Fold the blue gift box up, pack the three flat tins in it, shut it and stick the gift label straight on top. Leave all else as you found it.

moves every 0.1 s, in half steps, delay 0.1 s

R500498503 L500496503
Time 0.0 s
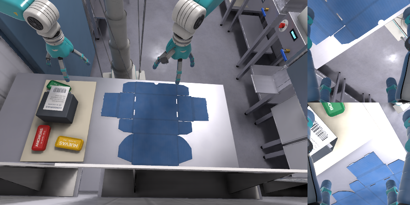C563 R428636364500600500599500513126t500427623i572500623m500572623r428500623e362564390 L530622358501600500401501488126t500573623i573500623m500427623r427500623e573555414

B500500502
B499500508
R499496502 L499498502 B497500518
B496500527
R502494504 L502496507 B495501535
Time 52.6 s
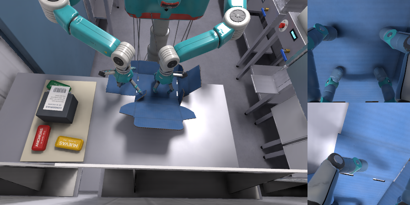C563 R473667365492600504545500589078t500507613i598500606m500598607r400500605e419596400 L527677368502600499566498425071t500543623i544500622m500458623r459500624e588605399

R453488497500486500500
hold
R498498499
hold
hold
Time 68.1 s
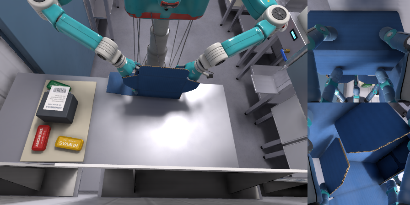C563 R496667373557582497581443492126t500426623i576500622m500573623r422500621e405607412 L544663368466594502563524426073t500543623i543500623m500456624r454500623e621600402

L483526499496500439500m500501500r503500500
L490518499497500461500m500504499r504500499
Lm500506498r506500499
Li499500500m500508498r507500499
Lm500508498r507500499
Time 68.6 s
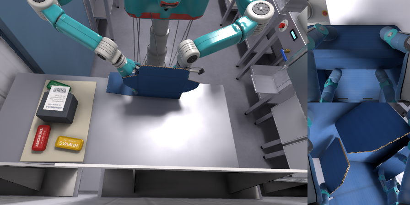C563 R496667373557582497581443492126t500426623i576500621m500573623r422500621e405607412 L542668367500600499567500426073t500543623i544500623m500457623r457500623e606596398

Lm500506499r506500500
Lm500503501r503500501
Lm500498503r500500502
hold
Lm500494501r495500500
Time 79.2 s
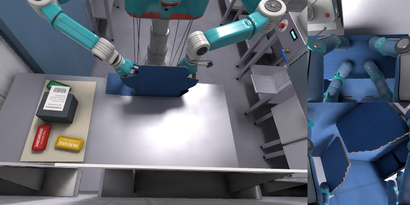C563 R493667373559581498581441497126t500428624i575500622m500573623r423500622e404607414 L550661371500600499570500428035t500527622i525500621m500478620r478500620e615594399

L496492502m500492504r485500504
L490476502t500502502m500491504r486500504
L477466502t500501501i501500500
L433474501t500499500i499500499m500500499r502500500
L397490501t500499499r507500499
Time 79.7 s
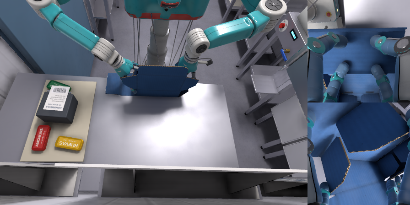C563 R493667373559581498581441496126t500428624i575500622m500573623r423500622e403607414 L543656372500600500570500428045t500529624i528500623m500470624r464500624e609592398

L404510502i499500500m500502499r508500499
L438530502i501500501
L465566501t500501500
Rr504500502 L479590500i501500500
L489564501
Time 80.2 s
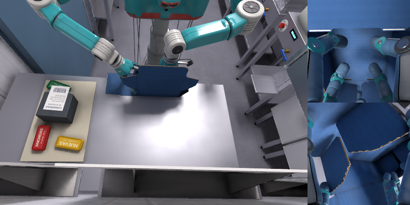C563 R493667373559581498581441496126t500428624i575500622m500573623r423500622e403607414 L527669372500600500570500428043t500528623i528500623m500472623r471500623e592600398

L497520500m500499500
hold
hold
Rr505500502
hold
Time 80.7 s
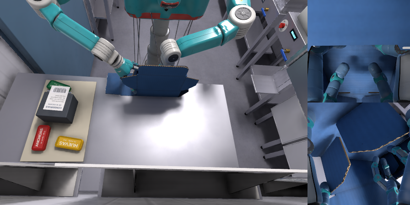C563 R493667373559581498581441496126t500428624i575500622m500573623r423500622e403607414 L526672372500600500570500428044t500529623i528500623m500471623r471500623e592602398

hold
hold
hold
L493468499500498500500t500509500i509500500m500491500r491500500
L484438500500496500500t500514500i515500500m500486500r486500500
L490420499t500513500
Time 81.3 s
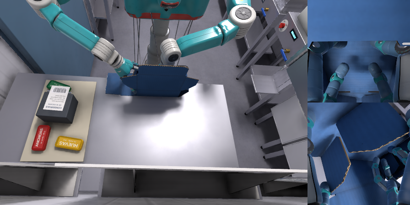C563 R493667373559581498581441496126t500428624i575500622m500573623r424500622e403607414 L525667372500600500570500429052t500533623i532500623m500468623r468500623e591598398

L503418503500498500500
L517424501
L530442502500500503500
L553464503501500517500
L574482502501500533500
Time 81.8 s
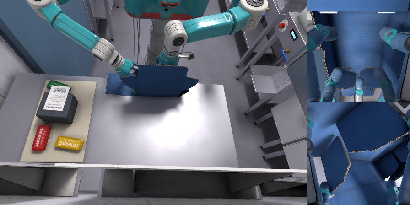C563 R493667373559581498580441496126t500429624i575500622m500573623r424500622e403607414 L531649372495600500571504430072t500543623i543500623m500458623r458500623e602590397

L587494503501500543500
L585498504500500550500
L581508503500500552500
L578522501500500555500
L565532500500500552500
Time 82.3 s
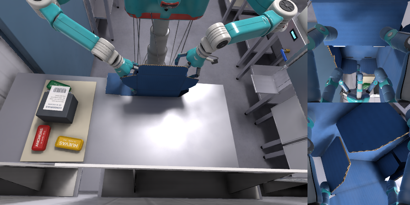C563 R493667373559581498581441496126t500428624i575500622m500573623r424500622e403607414 L553651373451587500562535430072t500543623i543500623m500458623r458500623e640602411

L547534500498500546500
L518534500500500534500
L496530499501500524500
L473520498500500513500
L461512496499500507500
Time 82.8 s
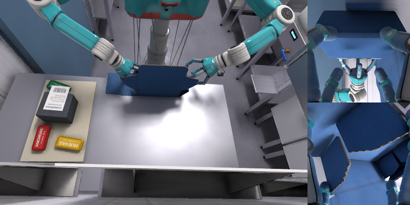C563 R493667373559581498581441496126t500428624i575500622m500573623r424500622e403607414 L555659373428569499549551429072t500543623i543500623m500458623r458500623e647616421

L455506494
L455504494500500497500
L458506493500500487500
L467506493499500476500
L475506495501500459500
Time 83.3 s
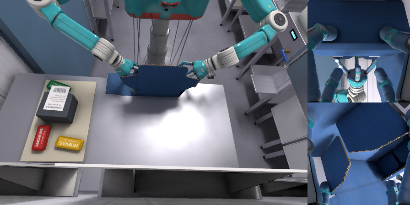C563 R493667373559581498581441496126t500428624i575500622m500573623r424500622e403607414 L545661371434575500553547429072t500543623i544500623m500458623r458500623e638615414

L481508497501500446500
L481510497501500438500
L481514497499500436500
L480520499499500436500
L480524499501500440500
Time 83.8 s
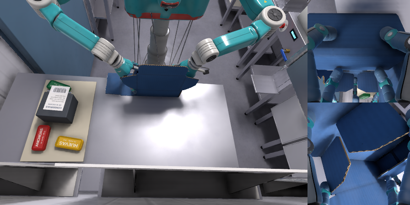C563 R493667373559581498581441496126t500428624i575500622m500573623r424500622e403607414 L542665370477597500569516430072t500543623i544500623m500458623r457500623e615601400

L486514501500500463500
L493504502499500486500i499500500
Lt500498500i497500500
hold
L497500500497500503500t500499500i499500500m500504500r504500500
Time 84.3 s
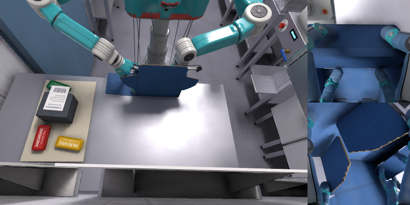C563 R493667373559581498581441496126t500428624i575500622m500573623r424500622e403607414 L540667370501600499571499430073t500544623i545500623m500458623r457500623e604599398

L500506500489500507500m500505500r505500500
L504512498479500509500t500500501
L505512497474500509500t500500501m500505500r505500500
L507508495471500509500t500501500m500505500r505500500
L508506494468498510500t500500499m500505500r505500500
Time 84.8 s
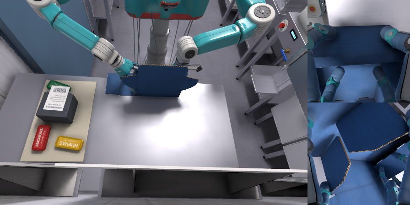C563 R493667373559581498581441496126t500429624i575500622m500573623r424500622e403607414 L541670368495598480572490431069t500544624i545500623m500462623r463500623e611599399

L509504492465498510500m500505500r505500500
L509504492465496510500i501500500m500505500r505500500e526502506
L508502494467496511500m500505500r505500500e525510508
L507502495468496510500m500501500r505500500e519520508
L510502495469496508500m500499500r505500500e521524510
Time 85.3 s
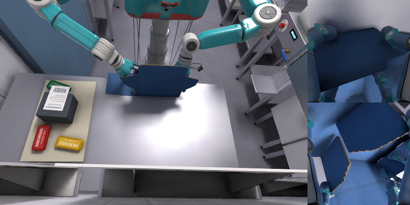C563 R493667373559581498581441496126t500428624i575500622m500573623r424500622e403607414 L543671366487586451575477439064t500544623i545500623m500467623r470500623e618602401

L508502494469494508500r505500500e513526509
L505500494472494508500r505500500
L503500497485498506500r505500500
L503498500r505500500
L502498501497500500500i499500500r501500499
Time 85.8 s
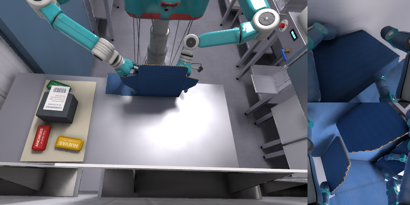C563 R493667373559581498581441496126t500428624i575500622m500573623r424500622e403607414 L544671364484575436579471446066t500544623i545500623m500465623r476500623e621606403

Lt500495500i492500500m500508498r507500497
Lt500490499i485500498m500514496r513500494
L500498500t500487498i482500497m500518495r517500493
Lm500513496
Lt500490498i487500497m500513497r516500494
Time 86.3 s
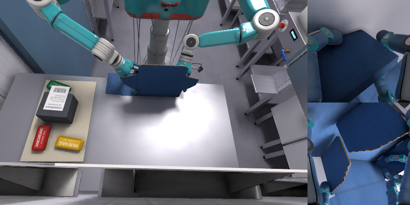C563 R493667373559581498581441496126t500429624i575500622m500573623r424500622e403607414 L544671364484574435579470446042t500534622i531500621m500478620r484500620e621607403

R500510500 L501498496t500486496i482500494m500516494r521500490
R499510492 L501498480t500479491i470500485m500525485r529500479
R500510482 L499496467t500480490i468500482m500524483r528500477
R499510476 L498498462t500488494m500518487
R497510476 L499496465t500491496i469500482
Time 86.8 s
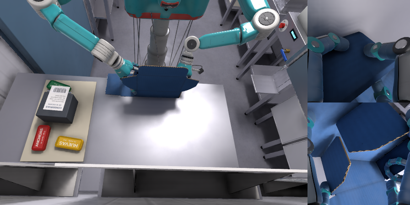C563 R494667370559581498580441495126t500429624i575500622m500573623r424500622e405608412 L545671360484575435578469446011t500517617i525500620m500493615r494500617e620606403

R498510477 L501496472t500490495
R500510479 L499496476m500517486
R497510479t500493497 L500498482e493494496
R497510482 L499498489500498503500e497494497
R499510486
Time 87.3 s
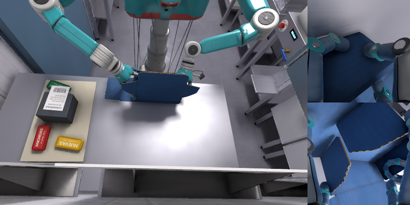C563 R493667364559580499580441495126t500429624i574500622m500573623r424500622e408609410 L545671353484575435578469446010t500517617i525500620m500493616r494500618e619605402

R498510490
hold
hold
hold
L497502500501498493500
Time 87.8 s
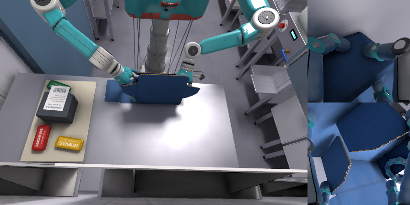C563 R493667362559581499580441495126t500429624i575500622m500573623r425500622e408609410 L545671353485575435578469446010t500517617i525500620m500493616r494500618e619605402

L497506500500498484500
L497510497501500480500i471500482
L497514497501500480500i473500483
L498516499501500480500t500489494i474500484
L498520499501498480500i476500485
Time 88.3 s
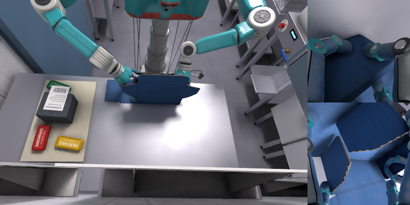C563 R493667362559580499580441496126t500429624i575500622m500573623r425500622e408609410 L545672353498576435572456446011t500518617i520500619m500493616r494500618e611603400

L498522499503498481500t500488493i477500486
L498524499501498483500t500489494i476500484
hold
L500522500501498493500
hold
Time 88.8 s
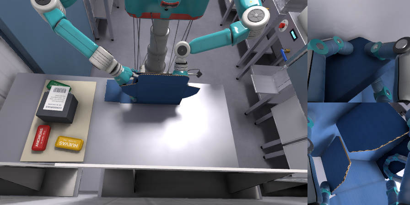C563 R493667362559580498580441496126t500428624i575500622m500573623r425500622e408609410 L545672353505576435567450446013t500519618i519500619m500493616r494500618e607603399

hold
L500524500t500493497i483500491m500511492r520500485
Lt500497499i489500494m500506496r516500489
Lt500500501i493500496m500502498r512500492
L500524497t500502501i497500498m500500499r509500494
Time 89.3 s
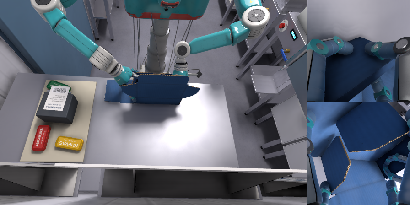C563 R493667362559580498580441496126t500428624i575500622m500573623r425500622e408609410 L545672353505576436567449445014t500520618i519500619m500493616r494500618e607603399

L500524497t500503502i499500500m500498501r507500496
Lt500503501i501500500m500496502r506500497
Lt500503501i502500501m500496502r505500498
Li502500501r504500498
Lt500496500i496500500m500504500r510500498
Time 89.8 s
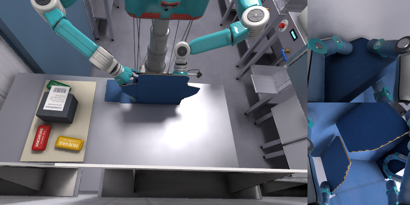C563 R493667362559580499580441496126t500428624i575500622m500573623r425500622e408609410 L545673353505578437566450444023t500525620i521500619m500489617r494500618e607603399

Lm500504500r509500498
Li496500499
hold
L501518498
L501508498
L501498498
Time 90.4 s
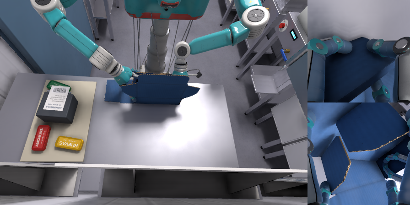C563 R493667362559580499580441496126t500428624i575500622m500573623r425500622e408609410 L544673353505578438566450444019t500523621i520500620m500490618r495500620e607602399

R497510503 L500496503
R498510509 L499494507t500498499e493496499
R498510521500502497500 L499496520496498499500e496494499
R497508537 L497496531
R496508554 L498496543496500499500
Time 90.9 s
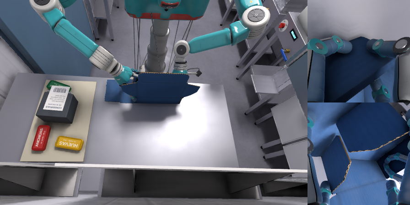C563 R493667365559580498580440496126t500428624i575500622m500573623r426500623e406608411 L544672357506577437566449445019t500523621i521500620m500490618r495500620e607601399

R496508560503504497500 L498496546497502500500
R498508543 L498496530
hold
hold
L500498500
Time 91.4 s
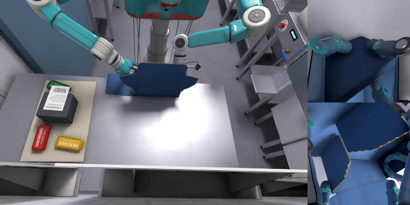C563 R493667373560580497580440495126t500428624i575500622m500573623r426500623e403607415 L544672363505577436566449444019t500523621i521500620m500490618r495500620e607602399

Li497500499m500501499r506500496
Lt500499500i499500500m500501500r502500499
Lt500501500i501500500m500499500r499500500
Lt500502500i502500500m500498500r498500500
Lt500504500i503500500m500496500r497500500
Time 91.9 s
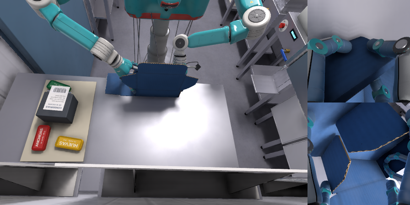C563 R493667373560580497580440495126t500428624i575500622m500573623r426500623e403607415 L544672363505577436566449444021t500524621i522500621m500490619r494500621e608602399

Lt500504500i504500500m500496500r496500500
L499498502498500499500i503500500
Lt500501500i499500500
Lt500499501i500500501m500491503r490500501
Li501500502m500489504r483500502
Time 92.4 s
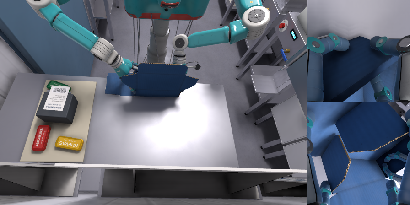C563 R493667373560580497580440495126t500428624i575500622m500573623r426500623e403607415 L544672363505576436566449445030t500528621i524500621m500484619r489500621e607602399

Lt500500502i503500502m500489504r484500502
Lt500501501m500492502r488500501
Li502500501
L500498503502500501500r497500500
L502496504506500502500
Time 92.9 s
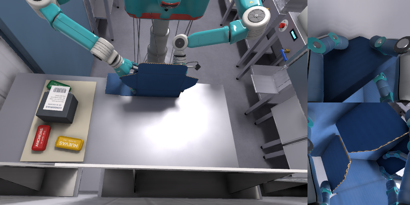C563 R493667373560580497580440495126t500428624i575500622m500573623r426500623e403607415 L544672363505577436566449444042t500528623i527500623m500473623r472500623e608602399

L505488504517498504500i501500500m500499500
L505480507526498506500
L504470508533498507500
L502464513540498505500
L503454515544498503500e511464499
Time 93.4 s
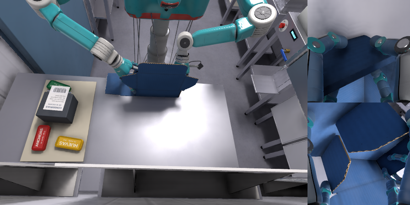C563 R493667373560580497580440495126t500428624i575500622m500573623r426500623e403607415 L545667365502591458569468435043t500528623i528500623m500472623r472500623e612597399

L499448520547500503500e504464498
L496452520544500503500
L486460520538500501500
L453470515531500500500
L420482511521500500500
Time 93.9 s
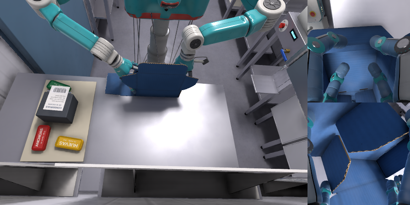C563 R493667373560580497580440495126t500428623i575500622m500573623r426500623e403607415 L541656371500600494570496428043t500528623i528500623m500472623r472500623e608591398

L424504506511500499500
L445528503
L467568501
L479594500
L489566501
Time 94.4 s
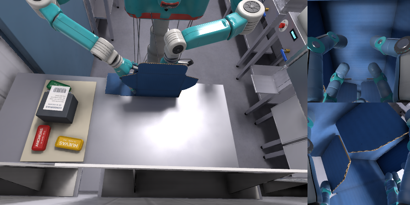C563 R493667373560580497580440495126t500428624i574500622m500573623r426500623e403607415 L527669372500600500570500428043t500528623i528500623m500472623r472500623e592600398

L496522502
hold
hold
R489504507 L492508501
R481500507 L483520501500498500500
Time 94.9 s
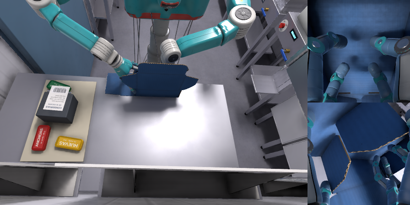C563 R493667373560580497580440495126t500428624i574500622m500573623r426500623e402607415 L526672372500600499570499428043t500528623i528500623m500472623r472500623e591602398

R473496504501498498500e484488513 L479526503
R472492499500496497500 L482524503500498500500
R470490498497490497500 L489516501
R469486503496484502500 L494508500
R461482515494476513500 Lr499500501
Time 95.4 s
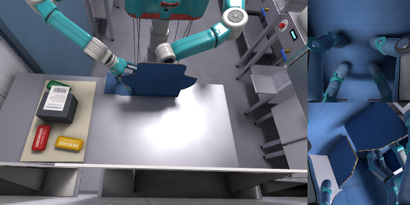C563 R486665373561579500579439500126t500422621i573500623m500573623r428500624e399605418 L522677372501600500571499429043t500528623i529500623m500472623r472500623e586605399

R456478531492468525500 Lm500499501
R453472552495460537500 L497508503t500501501i499500501
R453472562495456543500 Lr498500501
R468480541498470530500
hold
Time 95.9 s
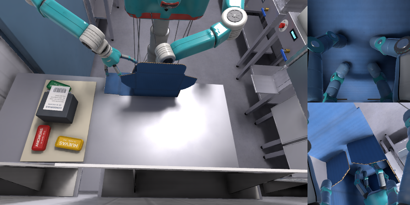C563 R473659385533594511588465532126t500422621i573500623m500573623r428500624e397595419 L522677371501600499571499429042t500528623i529500623m500472623r473500623e586605399

R497498500 Lr497500501
R498500499500500500500 Lm500498501
Lt500502501
R499498502t500507502i497500499m500498499r493500496
Ri488500503m500489503r485500492 Li498500501
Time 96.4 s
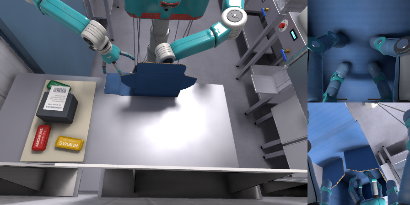C563 R473659385532594512588466532126t500426622i571500623m500571623r425500622e397595419 L522677371501600500571499429042t500528623i529500623m500472623r472500623e586605399

R500498500t500525508i481500505m500481505r483500491 Lt500502500
Rt500529507i481500504m500481504r484500489 Lm500497501r496500501
Rt500530505i481500503m500481503r488500491
Rt500530501i481500501m500481501r494500495
Rt500530497i483500500m500482500r494500494 Lt500499500
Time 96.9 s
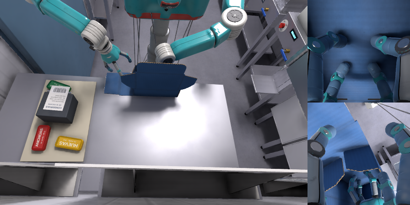C563 R473659385532594512588466532065t500466630i544500628m500544628r407500612e397595419 L522677371501600500571499429044t500530623i529500623m500472623r472500623e586605399

Rt500529495i484500500m500484500r494500495 Lm500497501
Rt500521494i486500500m500485500r494500495 Lr496500501
Ri487500499m500487499r494500494
Ri487500499m500486499r496500496 Lm500496501
Ri487500498m500486497r499500499
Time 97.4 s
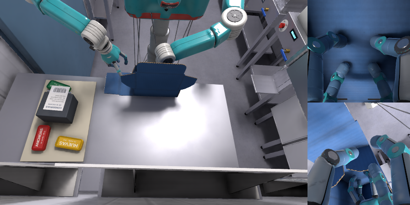C563 R473659385532594512588466532021t500491624i526500627m500526627r401500606e397595419 L522677371501600500571499429043t500529623i529500623m500472623r472500623e586605399

Ri487500497m500486497
Ri495500497m500496497 Li498500500r496500501
Ri490500497m500491497
hold
Rm500494499 Lr495500501
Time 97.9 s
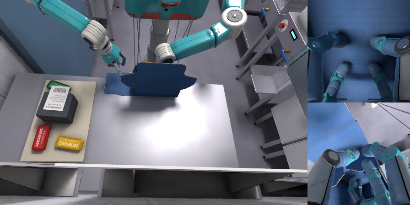C563 R473659385532594512588466532006t500492623i511500624m500511623r401500606e397595419 L522677372501600500571500429043t500528623i529500623m500472623r472500623e586605399

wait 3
Lm500496501
hold
hold
R467514535485470511500 Lr497500501
R436530569472440521500
R429542584471436525500
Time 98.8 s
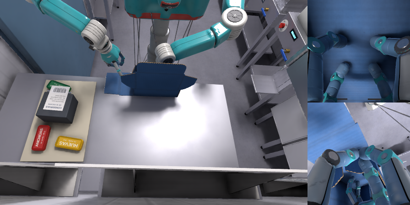C563 R466663392523597508581477553004t500492623i509500623m500509623r401500606e393593424 L522677371500600500571500429044t500528623i529500623m500472623r471500623e586605399

R439550582472444524500
R458558572477460517500 Lm500496501
R475564560481480510500
R498570548482504500500
R520576541482522490500
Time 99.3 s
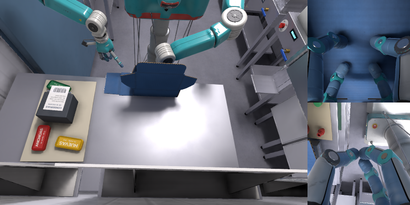C563 R456679410510599491565501576004t500492623i509500623m500509623r401500606e387598434 L522677372500600500571500429044t500528623i528500623m500471623r471500623e586605399

R531578529486532486500 Lr498500502
R531572513489532488500
R526552488492522494500
R518530466498512499500e522532477 Li499500500r498500501
R509506458503506503500e519506469
